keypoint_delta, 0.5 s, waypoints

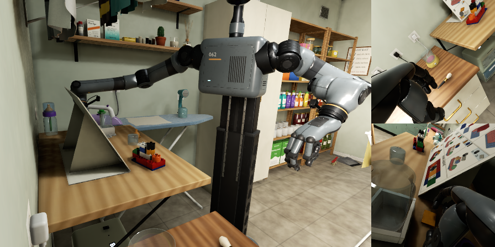R -478 325 1074, 18 98 9, 31 3 -95, 26, tips 17 17 107, 27 75 109, 6 44 75, -13 40 66. L 330 225 552, 0 100 0, 93 0 38, 41, tips 17 -18 123, 26 -76 124, 6 -75 124, -13 -40 67. Base. Camera 347, 1 23 97, 100 -5 0

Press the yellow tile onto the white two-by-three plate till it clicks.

R507526489497499505499500496t500500500i500500500m500500499r500500500 L500500500503500501495500498t500500500i500500500m500500500r500500500
